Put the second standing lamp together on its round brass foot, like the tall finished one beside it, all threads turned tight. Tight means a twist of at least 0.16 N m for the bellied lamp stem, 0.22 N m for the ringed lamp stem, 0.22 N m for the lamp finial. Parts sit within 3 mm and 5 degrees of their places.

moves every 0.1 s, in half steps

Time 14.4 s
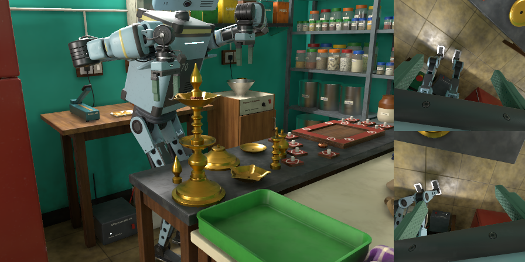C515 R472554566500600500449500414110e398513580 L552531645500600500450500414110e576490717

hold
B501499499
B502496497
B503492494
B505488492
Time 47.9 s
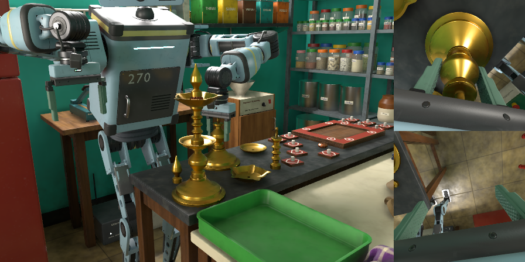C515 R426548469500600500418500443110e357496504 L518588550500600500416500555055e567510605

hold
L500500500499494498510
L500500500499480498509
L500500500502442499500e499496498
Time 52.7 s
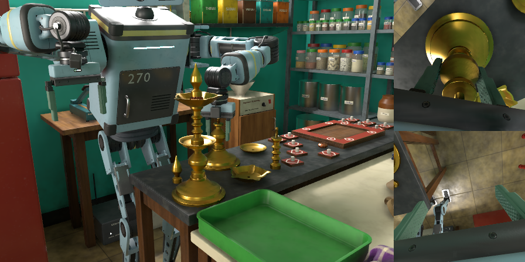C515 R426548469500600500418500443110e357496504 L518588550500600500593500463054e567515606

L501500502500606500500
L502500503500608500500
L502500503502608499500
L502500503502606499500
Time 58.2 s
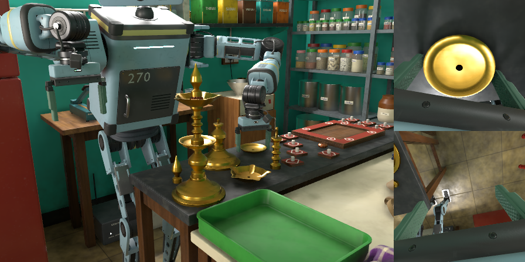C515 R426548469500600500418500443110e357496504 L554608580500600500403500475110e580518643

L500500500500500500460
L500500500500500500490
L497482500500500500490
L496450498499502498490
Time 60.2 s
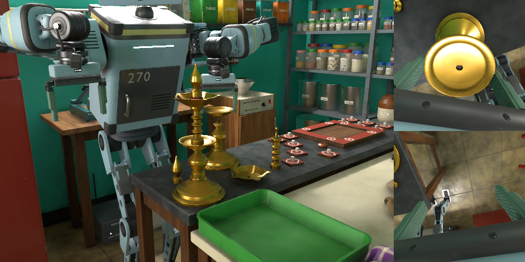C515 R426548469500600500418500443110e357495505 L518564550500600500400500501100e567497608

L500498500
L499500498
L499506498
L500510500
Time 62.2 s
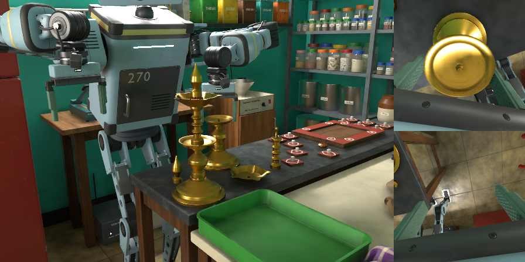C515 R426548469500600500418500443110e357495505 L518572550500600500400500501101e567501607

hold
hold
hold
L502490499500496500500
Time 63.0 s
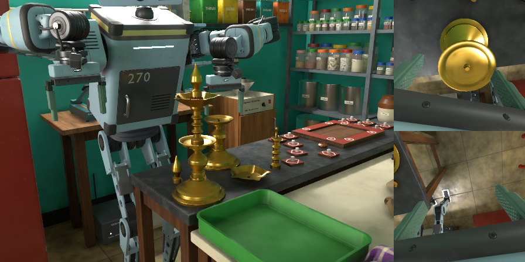C515 R426547469500600500418500443110e357496504 L524564548500600499406500466110e568496610

L562498483500396500500
L556504485502394499500
L550500484500394500500e503494508
L548502485500394500500e503492508
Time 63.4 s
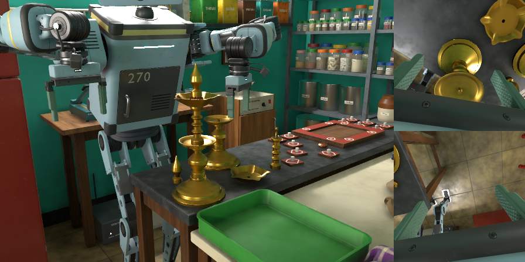C515 R426548469500600500418500443110e357496505 L536564544500600500460500408110e569496612

L549502487500394500500e503494508
L549504487500396500500
L548502485499396498500
L547508486502394499500
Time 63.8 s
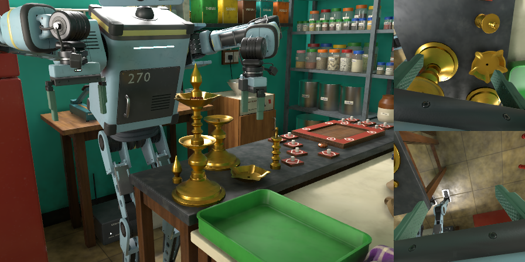C515 R426548469500600500418500443110e357496504 L547565541500600500538500407110e570496613

L548506485500396500500
L551506485499396498500e498496497
L556508485499394498500e496494495
L554512483500400500500
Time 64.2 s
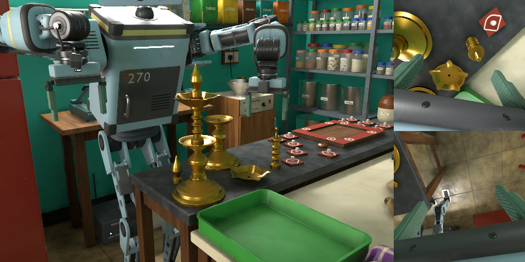C515 R426548469500600500418500443110e357496505 L559566538499600500593500463110e569495613

L549522487500414500500
L536520489499438498500
L518512494500470497500
L504502499502492499500
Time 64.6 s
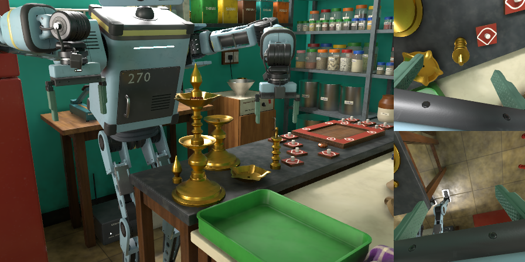C515 R426548469500600500418500443110e357496504 L565570536500600500600500499110e569498611

L500500500500500500500
hold
L500512500500502500460
L503540498500502500460
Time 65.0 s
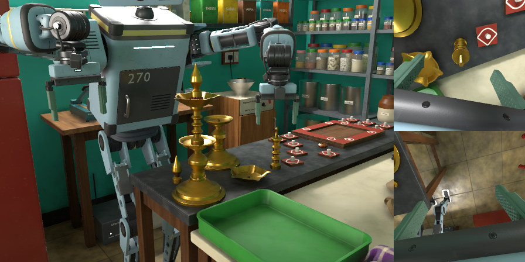C515 R426548469500600500418500443110e357496504 L565572536500600500600500499100e569498611

L505568496500500500460
L505582496500500500469
L503576498
L500562500
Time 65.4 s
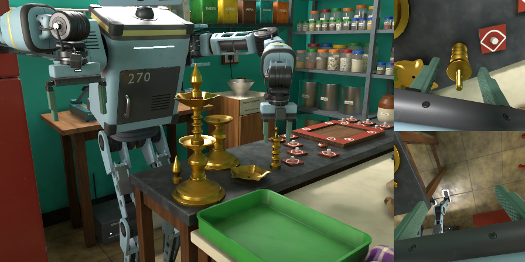C515 R426548469500600500418500443110e357496504 L566588535500600500600500499062e568507608

L500542500
L500520500
hold
L500498500
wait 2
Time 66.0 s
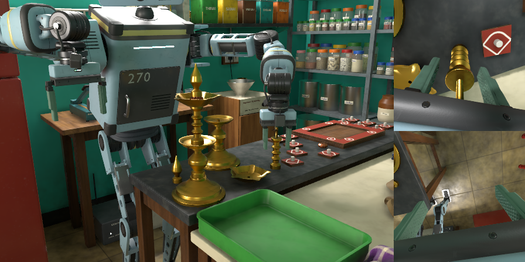C515 R426548469500600500418500443110e357496504 L566592535500600500600500499062e568510607

L500500500500500500460
L500500500500500500460
L500500500500500500460
L500500500500500500460
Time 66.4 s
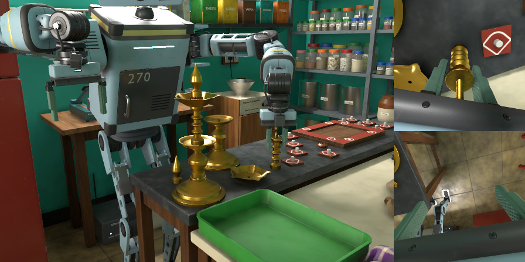C515 R426548469500600500418500443110e357496504 L566592535500600500600500499035e568510607

L500500500500500500490
L500500500500500500490
L500498500500500500490
L498474501500490500500e501480502
L496440501500478500500e503460508
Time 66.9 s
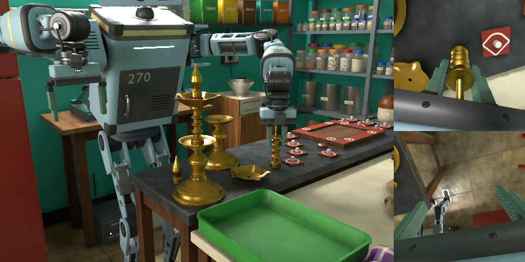C515 R426548469500600500418500443110e357496504 L566589535500600500600500504034e568509608

L484410502500456500500e502444513
L470398507500434500500
L457400509500418500500
L448410513500410500500
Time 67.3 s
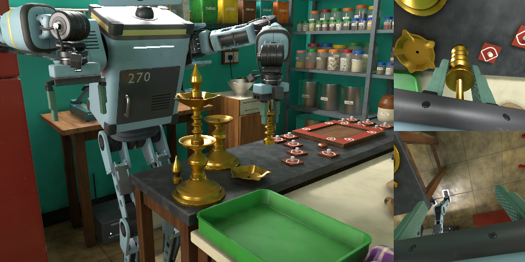C515 R426548469500600500418500443110e357496505 L559568537500600499585500553034e569496611

L440420516500406500500
L434428518502406499500e486440508
L429436521503406500500e482438503
L426442521500408500500e478442504
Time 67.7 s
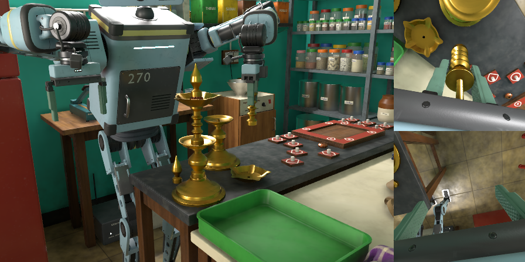C515 R426548469500600500418500443110e357496504 L544553541500600500529500596034e566483613

L420450526500410500500e477444506
L413458530500412500500e472444503
L415470529500420500500e472452498
L423482526501436502500e472460495
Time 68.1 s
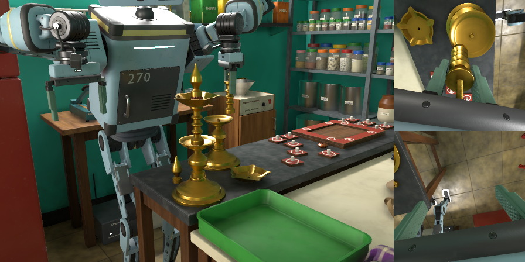C515 R426548469500600500418500443110e357496504 L526545547500600499469501595034e560471614

L441502520501454502500
L463516514500468500500
L481514508500482500500
hold
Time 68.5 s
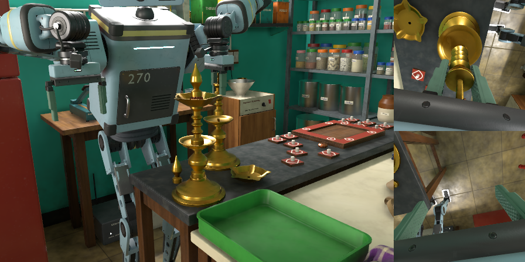C515 R426548469500600500418500443110e357496504 L518548550500600500450500587034e557468612

hold
hold
L499502498
L498506497
L498510497
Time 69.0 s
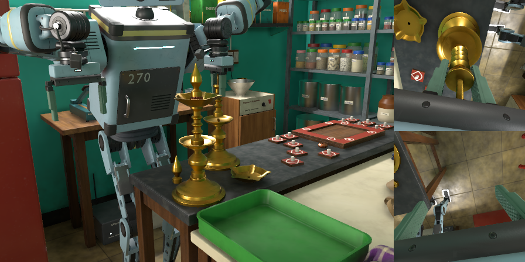C515 R426548469500600500418500443110e357496504 L518549550500600500450500587034e557468612

L499508498
L500508500
L500508500
L500508500
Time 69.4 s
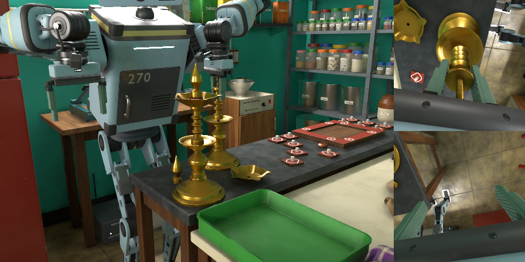C515 R426548469500600500418500443110e357496504 L518551550500600500450500587034e557469611

L500508500
L498508501
hold
L500498500
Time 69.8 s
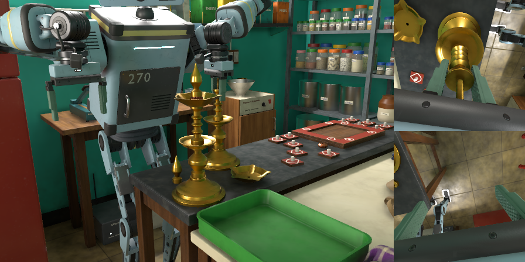C515 R426548469500600500418500443110e357496504 L518552550500600500450500587034e557470610

hold
hold
hold
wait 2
L497498500501544502500
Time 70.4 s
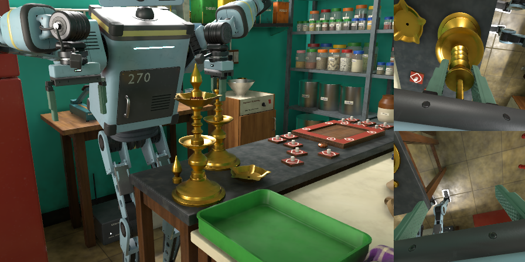C515 R426548469500600500418500443110e357496504 L518552550500600500454500589034e557470610

L497498500501590502500
L497498500501610502500
L497498500501610502500
L498498501501610502500e513522501
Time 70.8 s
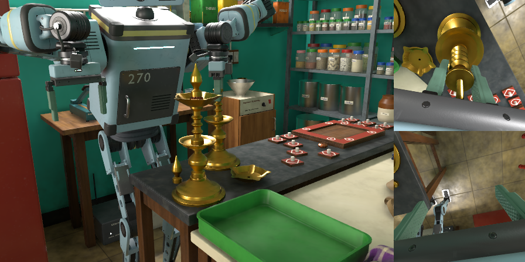C515 R426548469500600500418500443110e357496504 L518552549500600500532500595034e561476610

L498498501501610502500
L498498501498610501500
L498498501498610501500e511520502
L498498501500608503500
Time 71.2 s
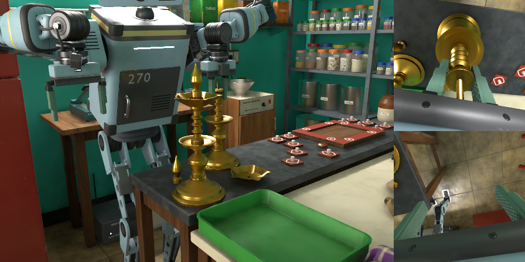C515 R426548469500600500418500443110e357496504 L518552549500600500592500540034e563480610

L498498501500608503500
L500498503500608503500e510518503
L500498503500610503500
L500498503500610503500
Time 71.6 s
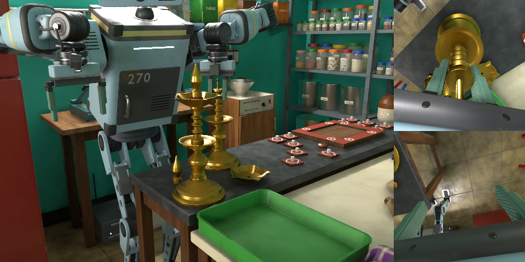C515 R426548469500600500418500443110e357496504 L518553549500600500592500461034e564485609

L500498503501610504500
L500498503502610503500e504514499
L502498503501608502500
L502498503501608502500
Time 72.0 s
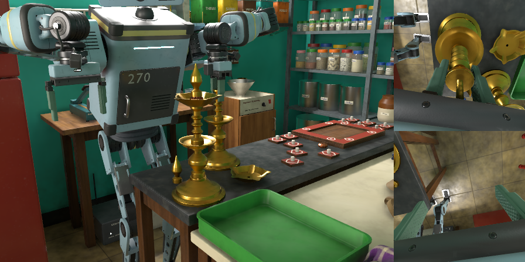C515 R426548469500600500418500443110e357496504 L517553550500600500533500406034e566489609

L501498502503608500500
L503498500503610500500e504514499
L503498500501608502500
L503498500503610500500e500508497
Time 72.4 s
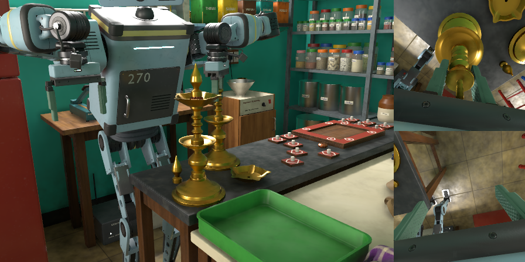C515 R426548469500600500418500443110e357496504 L517553550500600500453500412034e567493609

L503498500502610499500
L502498499500608500500
L503498498500608500500
L503498498500608500500e503510500
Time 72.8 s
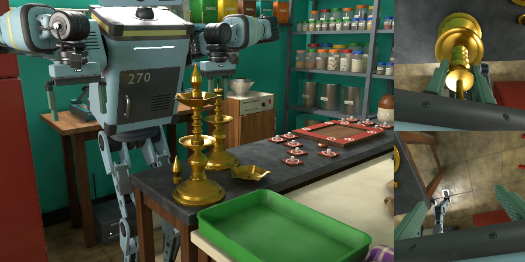C515 R426548469500600500418500443110e357496504 L518553550500600500403500474034e567496609

L500498497500608500500
L500498497500598500500
L500498497500580500500e499502498
L500498497500546500500
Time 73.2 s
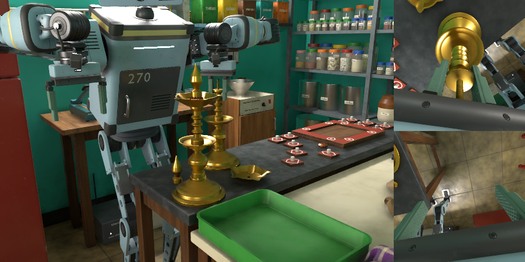C515 R426548469500600500418500443110e357496504 L518553550500600500408500539034e568498609

L499498496500516500500
hold
hold
L500498500500500500500
hold
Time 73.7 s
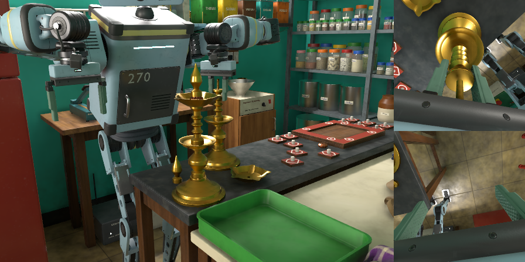C515 R426548469500600500418500443110e357496504 L518553550500600500409500542034e568498609

hold
hold
L499498498500492500510
L498500497500478500500
L498500497500442500500
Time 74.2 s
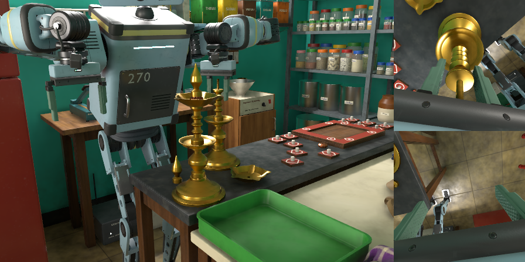C515 R426548469500600500418500443110e357496504 L518553550500600500406500535044e568497609

L500502500500404500500
L500500500500386500500e498488501
L500500500500384500500
L500500500500384500500e496482501
